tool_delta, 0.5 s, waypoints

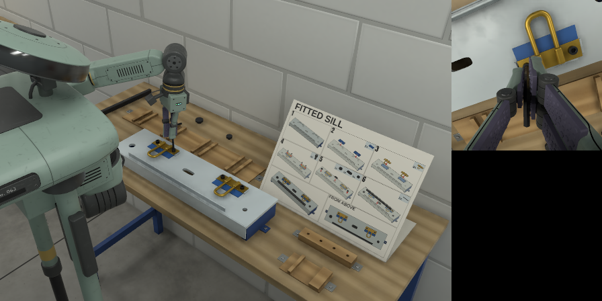R -165 837 1255, -10 99 -5, -48 0 88, 5. Base. Camera 976, 0 59 81, 100 -1 0

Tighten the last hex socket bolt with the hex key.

R501500491498500518495 B500500500
